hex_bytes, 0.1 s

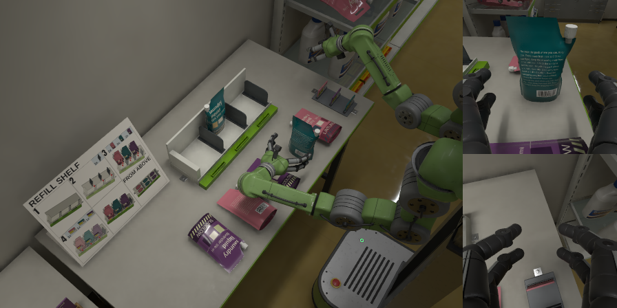R 336 1196 1311, -43 71 55, 78 0 62, 46, tips 19 -30 147, 18 31 147, -18 31 147, -18 -30 147. L 205 1271 884, 58 31 76, 80 0 -61, 124, tips 19 70 147, 18 -70 146, -18 -70 147, -18 70 146. Base. Camera 2195, 0 83 56, 100 0 0

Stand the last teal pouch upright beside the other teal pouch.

7B77B87DB8AC8247929668007B67FF80084D8008008438038007B87F980080080080080080002C800800800800800800800800800800800800800800800
